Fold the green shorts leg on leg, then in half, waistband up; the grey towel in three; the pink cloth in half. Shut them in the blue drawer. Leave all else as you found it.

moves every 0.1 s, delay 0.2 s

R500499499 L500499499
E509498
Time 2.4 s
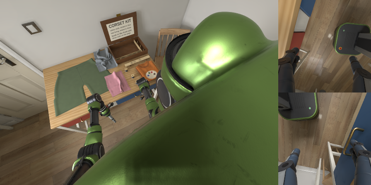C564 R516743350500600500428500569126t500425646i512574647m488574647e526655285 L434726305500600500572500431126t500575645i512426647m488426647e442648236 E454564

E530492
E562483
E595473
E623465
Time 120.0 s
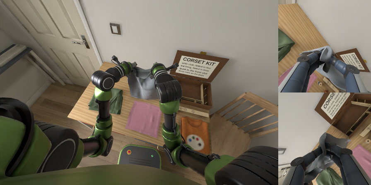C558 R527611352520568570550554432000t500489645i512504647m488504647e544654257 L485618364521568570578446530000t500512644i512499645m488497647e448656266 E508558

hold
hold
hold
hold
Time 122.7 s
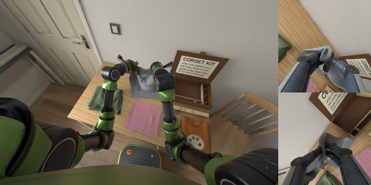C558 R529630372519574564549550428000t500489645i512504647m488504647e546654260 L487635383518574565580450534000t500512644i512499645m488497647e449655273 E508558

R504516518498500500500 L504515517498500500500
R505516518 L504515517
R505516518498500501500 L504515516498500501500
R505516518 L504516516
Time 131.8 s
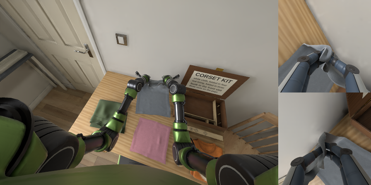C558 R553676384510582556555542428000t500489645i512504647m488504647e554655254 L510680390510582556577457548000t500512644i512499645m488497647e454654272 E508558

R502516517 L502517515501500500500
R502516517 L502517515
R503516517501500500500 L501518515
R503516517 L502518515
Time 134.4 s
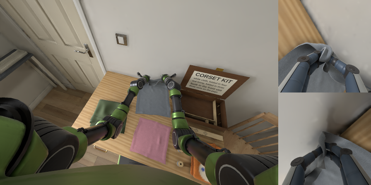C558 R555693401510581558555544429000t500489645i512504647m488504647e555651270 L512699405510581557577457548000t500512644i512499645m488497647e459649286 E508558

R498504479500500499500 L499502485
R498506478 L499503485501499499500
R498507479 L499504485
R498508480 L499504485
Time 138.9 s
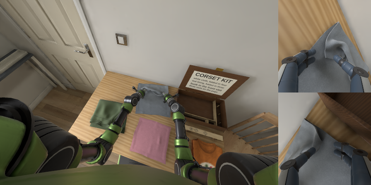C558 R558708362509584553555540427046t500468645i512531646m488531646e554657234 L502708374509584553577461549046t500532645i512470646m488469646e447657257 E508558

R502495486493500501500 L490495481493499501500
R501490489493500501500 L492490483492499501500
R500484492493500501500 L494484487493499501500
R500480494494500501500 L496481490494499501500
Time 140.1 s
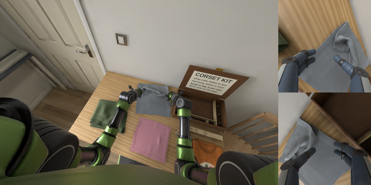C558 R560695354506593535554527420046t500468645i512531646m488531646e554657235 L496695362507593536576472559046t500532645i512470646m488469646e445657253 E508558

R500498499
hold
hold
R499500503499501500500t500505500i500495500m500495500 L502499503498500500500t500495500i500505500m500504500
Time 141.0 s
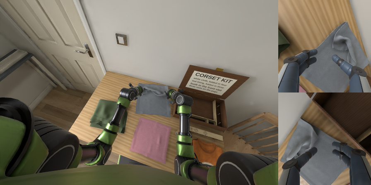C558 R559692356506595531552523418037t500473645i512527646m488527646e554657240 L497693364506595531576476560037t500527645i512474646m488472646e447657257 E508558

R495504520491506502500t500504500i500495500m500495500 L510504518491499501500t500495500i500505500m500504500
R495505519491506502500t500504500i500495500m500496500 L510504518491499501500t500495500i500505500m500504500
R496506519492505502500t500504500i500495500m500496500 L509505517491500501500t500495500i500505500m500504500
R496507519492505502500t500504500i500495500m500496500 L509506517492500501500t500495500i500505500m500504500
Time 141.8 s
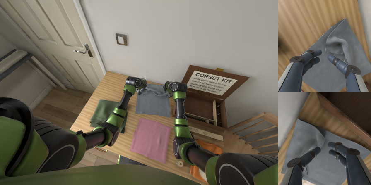C558 R556696369504599510541508409017t500482645i512516646m488517646e556654261 L503696376503599510575491565016t500516645i512485647m488481646e456652279 E508558

R497514514495504502500t500504500m500496500 L506514511495499502500m500504500
R497516511496503501500t500500501i500499500m500499500 L505516508496499501500m500504500
R498518507t500505499i500496499m500496499 L502518505m500504500
R498519504t500502500i500499500m500497500 L501519502t500499500m500499500
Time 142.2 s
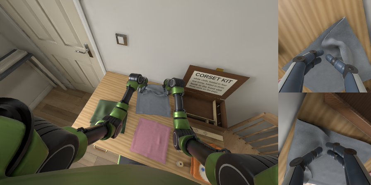C558 R555701374501600502535502406008t500487645i512510647m488513646e556650270 L506701380500600502575498567006t500511645i512490647m488486646e459649287 E508558

R499517501t500505498i500497499m500497499 L500517500t500496499i500503499m500501500
R499513499t500500501i500501500m500499500 L500513500t500500501i500501500m500502500
R500507499 L500508499t500498499i500502499
Rt500499501i500502501m500500501 Lt500502500i500499500
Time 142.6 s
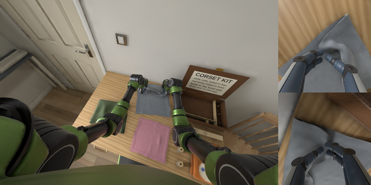C558 R555707377501600500534500406002t500490645i512508646m488510646e556649273 L506707381500600500574500567004t500510645i512491646m488488646e460647289 E508558

hold
hold
hold
hold
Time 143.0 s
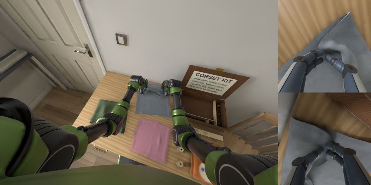C558 R555709377501600500534500406003t500489646i512510647m488509647e556649273 L506709382500600500574500567003t500510645i512491646m488490646e460647290 E508558

hold
R499500499
L499500499
hold
R500500499 L499501499
R500501499 L500501499
L500501499
L500501500
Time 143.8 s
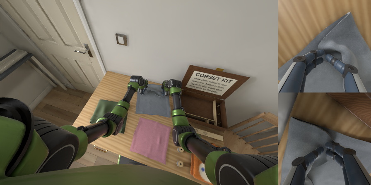C558 R555709377501600500534500406003t500490646i512510647m488509647e556649273 L506710382500600500574500567003t500511645i512491646m488490646e460647290 E508558

R500500499 L500501500
R500501499 L500501499
L500501499
R500501499
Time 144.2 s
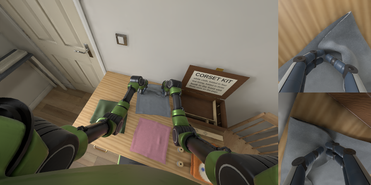C558 R555710377501600500534500406003t500490646i512510647m488509647e556649273 L506710382500600500574500567003t500511645i512491646m488490646e460647290 E508558

L500501499
hold
hold
hold
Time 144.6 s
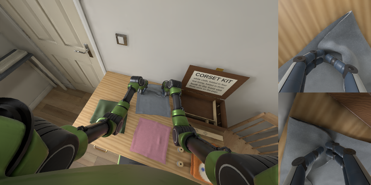C558 R555710377501600500534500406003t500490646i512510647m488509647e556649273 L506711382500600500574500567003t500511645i512491646m488490646e461647290 E508558

R499500499
R499502499 L499501499
R499505499 L499503499
R500505499 L499505499
L500505499t500498500i500501500m500501500
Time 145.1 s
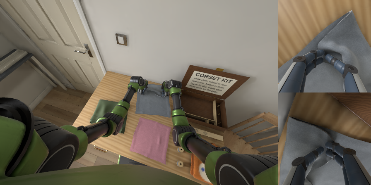C558 R555711377501600500534500406003t500490646i512510647m488509647e556649273 L506711382500600500574500567003t500511645i512491646m488490646e461647290 E508558

R500501499 Lt500495498i500503499m500503499
R500500499m500501500
L500500499m500503499
Lt500499500m500501500
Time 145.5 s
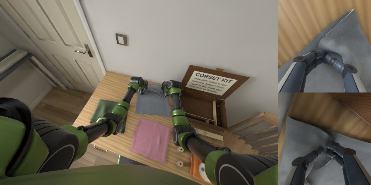C558 R555712377501600500534500406003t500490646i512510647m488509647e556649274 L506713382500600500574500567000t500508644i512492646m488492646e461647290 E508558

Li500501500
hold
Lt500501500
Lt500501501i500500501m500500501
Lt500502501i500499501m500499501
Ri500499499m500501501
L499500499
R501500498 L497501498
R502500496 L495501497
R504500494i500501501 L493500495
R505500493 L492500494
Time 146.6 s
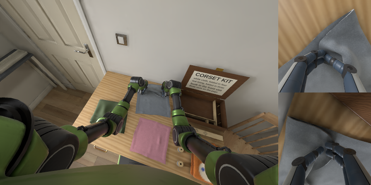C558 R555712377501600500534500406002t500490646i512509646m488509646e556649274 L506712382500600500574500567000t500508645i512493646m488493646e461647290 E508558

R505500492 L491501494
R505500492m500502501 L491501494
R505500492 L491501494
R505500493 L490500494
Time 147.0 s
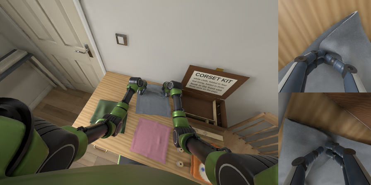C558 R556712375501600500534500406003t500489646i512509647m488509647e556650272 L504712380500600500574500567000t500509645i512493646m488493646e459648288 E508558

R505500492 L490500494
R505500492 L490501494
R505500492 L490501494
R505500492i500502500 L490501493
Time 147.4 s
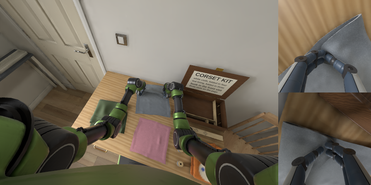C558 R558712373500600500534500406003t500489646i512509646m488509647e557651269 L501712379500600500574500567000t500509645i512494646m488493646e458649286 E508558

R505501492t500500499 L490501493
R505500492m500502500 L490501494
R505500492i500502501 L490501494
R505500493i500502501m500503501 L491501495
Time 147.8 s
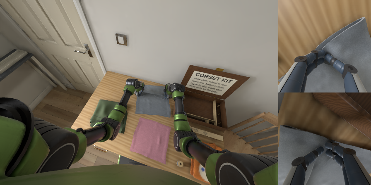C558 R560712370500600500534500406002t500489645i512509646m488509647e557652267 L499712377500600500574500567000t500510645i512494646m488493646e456651284 E508558

R504500494m500502501 L493500495
R503500496t500503499i500498499m500498499 L495500496t500499500
Rt500505498i500496498m500496498 L496501497
Rm500497499 Lt500501500i500498500m500498500
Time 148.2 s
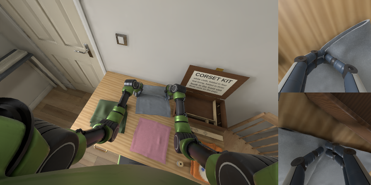C558 R561712368501600500534500406003t500489645i512510646m488509646e557652265 L496712376500600500574500567001t500510645i512493646m488492646e455651282 E508558

hold
Ri500499500 Lm500499500
hold
R500499499t500501500 L499499499t500504500i500495500m500495500
R500494499t500495501i500506501m500506501 L499495499t500514500i500487500m500487500
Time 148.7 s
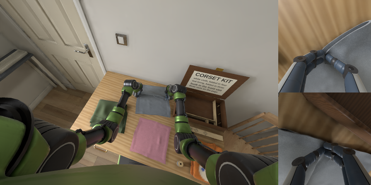C558 R562712368501600500534500406000t500493643i512506645m488505645e557652265 L495713375500600500574500567004t500511645i512491646m488491646e455652281 E508558

R499488498t500484502i500517502m500518502 L498489499t500525499i500479500m500479500
R498480495t500477502i500523502m500522502 L498480496t500526499
R497475491t500480501i500520501m500521501 L498474492t500516499
R496475484502499500500 L499474484501500500500t500502500
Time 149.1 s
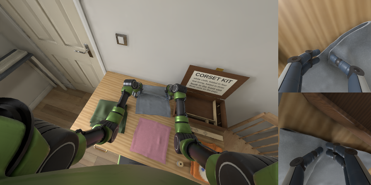C558 R562710367501600500534500406014t500484645i512515646m488514646e557652265 L495711375500600500574500567034t500528645i512477646m488477646e455652281 E508558

R495479478503499499500 L500478477502500500500t500495501
R494484472503498499500 L501483472503501499500
R493487470503498499500 L501487469504501499500
R493490469503498499500 L501490468503501499500t500498500
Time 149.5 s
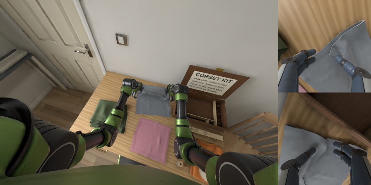C558 R560702362501600503535502406045t500468646i512531647m488530647e557654259 L495703370500600502574499567048t500535645i512469646m488469646e453653276 E508558

R493492469 L501492467503501499500t500499500
R494495468502499500500 L501495467
R494497468 L500497467501501500500
R495500467500500501500 L499500467
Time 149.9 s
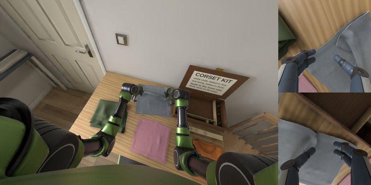C558 R558699352502600506537505407046t500468645i512531647m488531647e555656249 L495699359502600506575495566046t500532645i512469646m488469646e450656266 E508558

R496502467499501501500 L499501467499501500500
R497504467498501501500 L498504468498501500500
R498506467498502502500 L498506469497501500500
R498509468497502502500 L498509469497501500500
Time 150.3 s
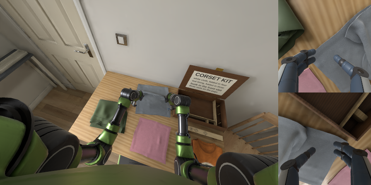C558 R557699343501600506537506407046t500468645i512531647m488531647e554657238 L495699350502600506576495565046t500532645i512469646m488469646e447657256 E508558

R498512470498502502500 L498512471497501500500
R498518477 L497518477
R498523484 L497523484
R498524491499500500500 L498524491
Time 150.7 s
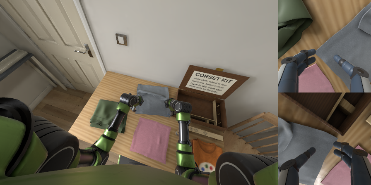C558 R556703331499600504534504406046t500468645i512531647m488531647e553657228 L494703339501600503576497564046t500532645i512469646m488469646e443657249 E508558

R498520495 L499520495
R499512498 L499512498
hold
R500501499
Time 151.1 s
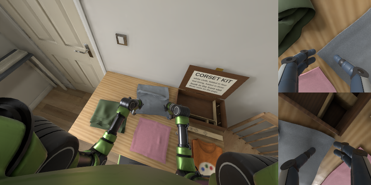C558 R555710328499600503534503406046t500468645i512531647m488531647e553657224 L494710336501600502577498564046t500532645i512469646m488469646e442657246 E508558

hold
hold
R500493504501500500500t500499500i500501500m500501500 L501493504t500501500i500499500m500499500
R500486510501500499500 L502486509501499500500
R500476520502500498500 L503476518502499500500
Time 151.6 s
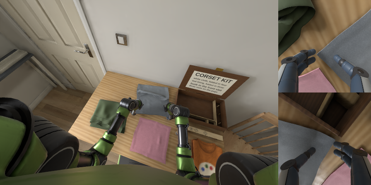C558 R555711328499600503534503406046t500468645i512531647m488531647e553657224 L494711336502600502577498564046t500532645i512469646m488469646e442657245 E508558

R499472528502501498500 L504472525502498500500
R499474537 L506474534502498499500
R498481542 L507481540501498499500
R498487546 L507488545501498500500
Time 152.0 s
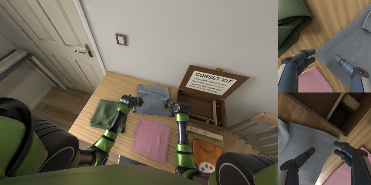C558 R555705334501600505534504406048t500467645i512532647m488531647e553657229 L495705341502600504576496565047t500533645i512468646m488469646e444657250 E508558

R497491548 L507491547500498500500
R496493548501501500500 L507493547500497500500
R496494547 L507494547
R496494546 L507495547501497500500
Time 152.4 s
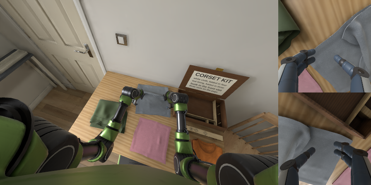C558 R555700349501600505534504406048t500467645i512532647m488532647e554657244 L497700355502600504574496567048t500533645i512468646m488468646e449656262 E508558

R496495546500501500500 L508496548501497500500
R496496546 L508496548501497500500
R497497547500502500500 L508497548500497500500
R498498547 L509499548500497500500
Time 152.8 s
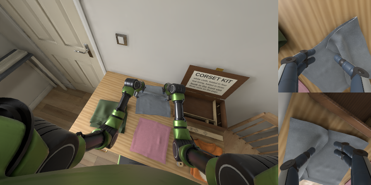C558 R554698365501600505533504406048t500467645i512532647m488532647e555654260 L500698371502600504572496569048t500533645i512468646m488468646e455653277 E508558

R499501546500502500500 L510501547499496500500
R500508544497502500500 L510508546497496502500
R501515541494503500500 L510515543495496504500
R502517533492503500500 L509517535494496504500
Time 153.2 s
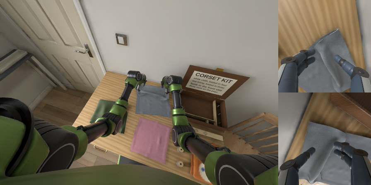C558 R553698381501600504531504405048t500467645i512532647m488532647e555648275 L503698388502600503569497572048t500533645i512468646m488468646e460646292 E508558

R501515525493502500500 L507515525495497504500
R501509514 L504509513497498502500
hold
hold
